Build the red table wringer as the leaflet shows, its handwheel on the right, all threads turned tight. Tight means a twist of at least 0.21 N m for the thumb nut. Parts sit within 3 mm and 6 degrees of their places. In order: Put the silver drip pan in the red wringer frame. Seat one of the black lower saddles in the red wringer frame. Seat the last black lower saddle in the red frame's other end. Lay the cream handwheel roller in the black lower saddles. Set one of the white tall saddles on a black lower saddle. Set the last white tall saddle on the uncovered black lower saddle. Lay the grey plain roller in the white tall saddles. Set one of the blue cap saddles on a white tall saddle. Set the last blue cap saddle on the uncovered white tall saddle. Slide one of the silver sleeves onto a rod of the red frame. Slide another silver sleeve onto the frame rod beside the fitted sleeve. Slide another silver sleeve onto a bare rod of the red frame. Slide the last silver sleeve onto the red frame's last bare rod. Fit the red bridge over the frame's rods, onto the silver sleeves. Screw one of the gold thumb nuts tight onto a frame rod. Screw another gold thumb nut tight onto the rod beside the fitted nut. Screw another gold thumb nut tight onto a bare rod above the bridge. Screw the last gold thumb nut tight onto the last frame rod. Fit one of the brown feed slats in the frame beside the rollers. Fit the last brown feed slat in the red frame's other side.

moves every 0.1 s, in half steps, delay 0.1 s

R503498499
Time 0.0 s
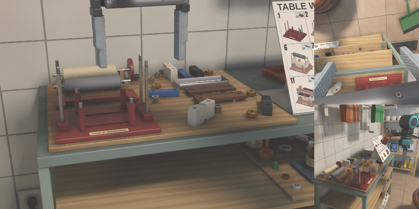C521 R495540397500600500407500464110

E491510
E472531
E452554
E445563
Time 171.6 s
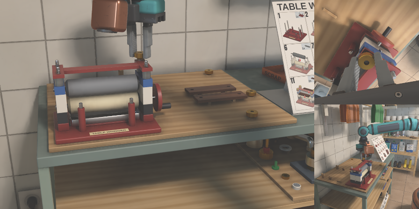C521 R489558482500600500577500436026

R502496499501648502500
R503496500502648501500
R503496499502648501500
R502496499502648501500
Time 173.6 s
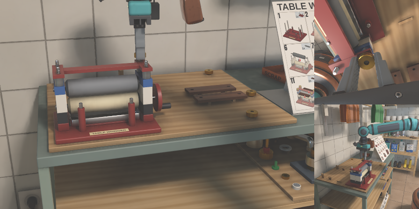C521 R490559482500600500512500599026

R502498498498602500500
hold
hold
hold
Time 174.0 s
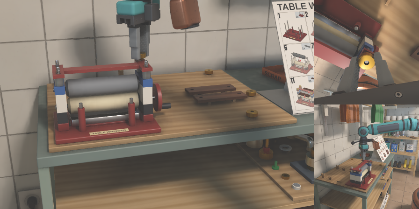C521 R490559482500600500553500585026

hold
hold
R502496499500454500510
R502496499500408500500
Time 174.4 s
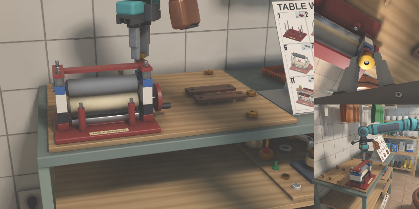C521 R490559482500600500549500587036

R502496499501372502500
R504498499501358502500
R504498499500354500500
R504496498500352500500
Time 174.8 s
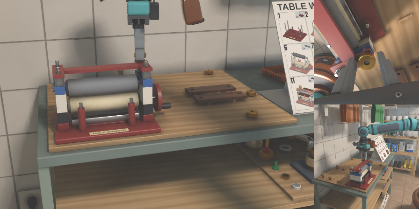C521 R490559482500600500477500597036

R502496499500352500500
R503496499500352500500
R503496500500354500500
R502498499501354502500
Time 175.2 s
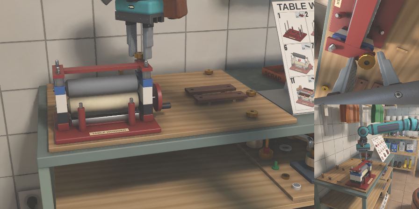C521 R490559482501600500413501549036

R502498499501352502500
R503498497501352502500
R504496498500352500500
R502496498500352500500
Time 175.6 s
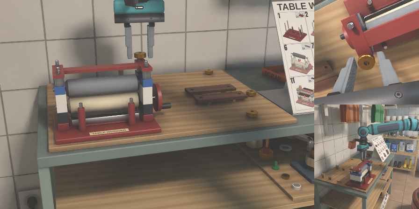C521 R490559482501600500405501469036

R502496501500352500500
R503496499499352502500
R503496500499354501500
R503496500498354501500
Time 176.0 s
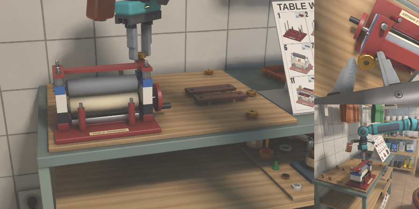C521 R490559482501600500458500409036

R502498499500352500500
R502498500500352500500
R502498498500352500500
R502496498500352500500
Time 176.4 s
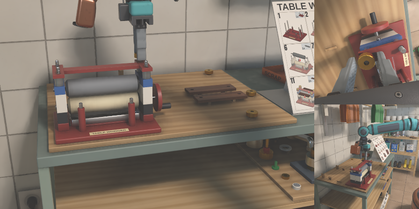C521 R489559482500600501538500408036

R503496499500352500500
R503496499498352499500
R503496500499352499500
R502498499497354499500
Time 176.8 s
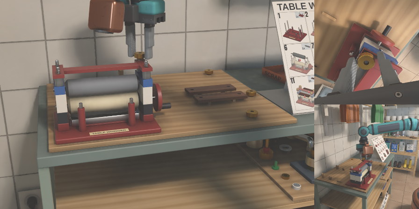C521 R490559482500600501594500466036

R502498499498354501500
R502498498500360500500
R502496498500398500500
R502496499500450500486
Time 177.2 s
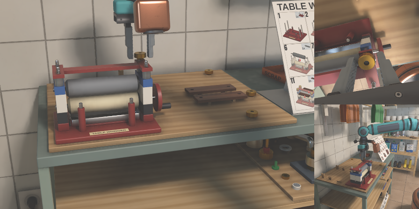C521 R490559482500600500591500541036

R503496499500524500500
R503498499500584500500
R503498499500624500500
R503498499500640500500
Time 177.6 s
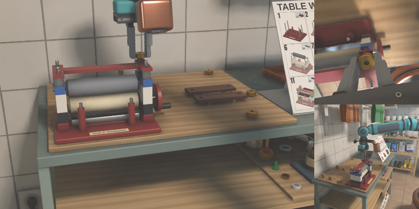C521 R490559482500600500599500513026

R502498498500646500500
R502498500500648500500
R502498499500648500500
R502498499500648500500
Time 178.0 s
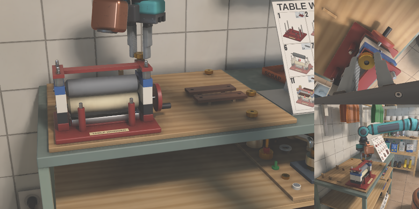C521 R489559482500600500577500437026

R502498499500648500500
R503498500500648500500
R503498499502648501500
R502498499502648501500
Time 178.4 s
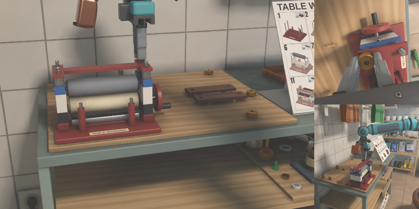C521 R489559482500600500505500400026

R502498498502648500500
R504498497502648500500
R504498499502648499500
R503498498502648499500
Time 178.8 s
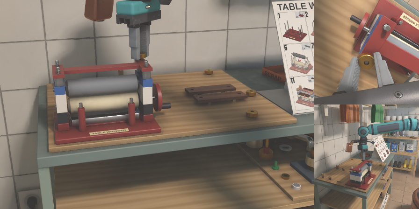C521 R489559482500600500430500429026

R504498499500648500500
R503498499500646500500
R503498499501646498500
R502498498500648498500
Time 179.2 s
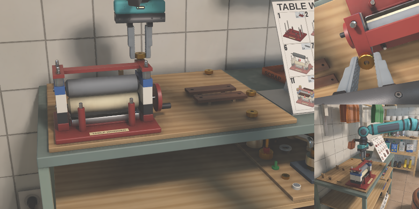C521 R490559482500600500400500503026

R502498498500648498500
R501498498500648498500
R504498498500648500500
R503498498500648500500
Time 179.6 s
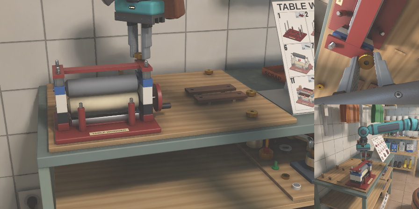C521 R490559482500600500435500576026

R501498498500648500500
R503498499498648499500
R502498499498648499500
R502498498498640500500
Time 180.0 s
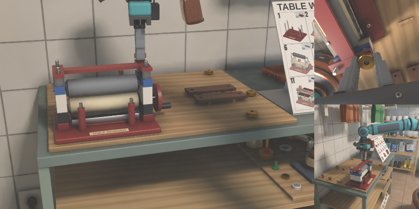C521 R490559482500600500512500599026

R502498498498602500500
hold
hold
hold
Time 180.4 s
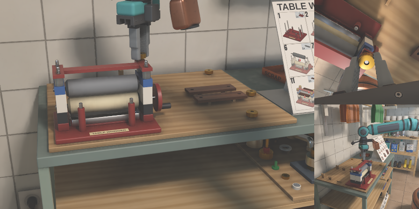C521 R490559482500600500553500585026

hold
hold
R502498499501456502511
R502498499500408500500
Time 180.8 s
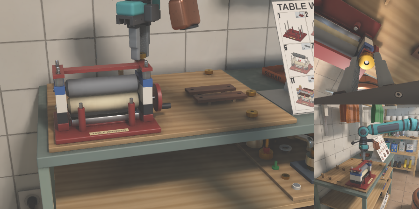C521 R490559482500600500550500587030

R502498499500372500500
R504496499500358500500
R504496499500354500500
R504496498500352500500
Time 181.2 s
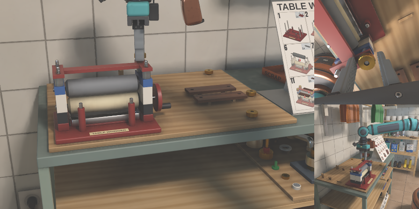C521 R490559482500600500478500598037

R502496498500352500500
R503498499499352502500
R501498498499352502500
R501498499501352501500
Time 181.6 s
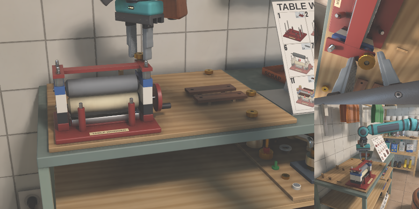C521 R490559482500600499413501549037

R502496499501352502500
R504496499501352502500
R504496500500354500500
R504496498500354500500
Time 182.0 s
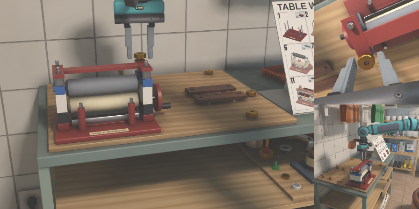C521 R490559482500600500405500469037

R503496499500352500500
R503496499499352502500
R503498500499352501500
R502498499498352501500
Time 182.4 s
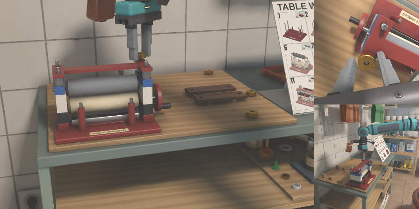C521 R490559482501600500458500409037

R502498499501352502500
R502496500500352502500
R502496500500354500500
R502496498500354500500
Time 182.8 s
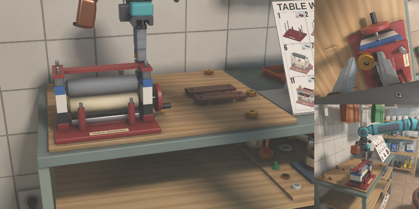C521 R490559482500600501539501408037

R503496499500352500500
R503496499500352500500
R501496499499352499500
R502498499499352498500
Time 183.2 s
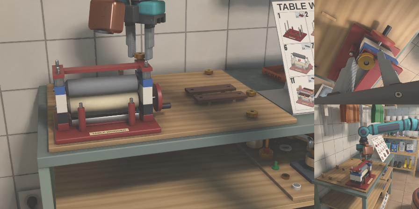C521 R490559482500600501594501466037

R501498497499352498500
R502498498500360500500
R502496498500398500500
R502496499500450500486
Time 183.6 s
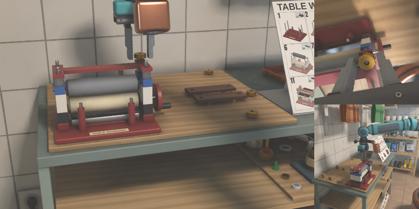C521 R489559482500600500591500541037

R503496499500524500500
R503498499500584500500
R503498499500624500500
R503498499500642500495
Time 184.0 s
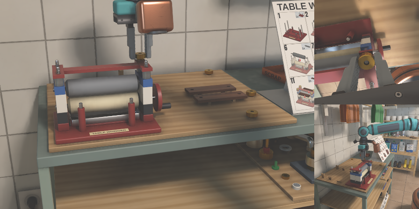C521 R490559482500600500599500514027

R502498498500648500500
R502498500500648500500
R502498499500648500500
R502498499501648502500
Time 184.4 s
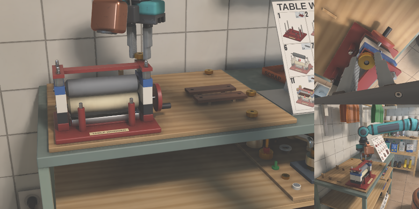C521 R489559482501600500577499436027

R503498500501648502500
R503498500502648501500
R503498499502646501500
R502498499502646501500
